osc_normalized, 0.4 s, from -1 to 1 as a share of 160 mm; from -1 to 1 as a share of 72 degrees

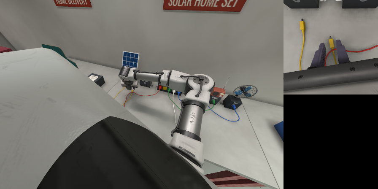R 584 496 54, 38 28 -88, 58 -81 0, 26. Base. Camera 229 55 547, 51 48 -71, 69 -73 0

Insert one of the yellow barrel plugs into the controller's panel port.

[0.029, 0.024, -0.169, -0.024, 0.036, 0.000, 0.58, 0.000, 0.000, 0.000]
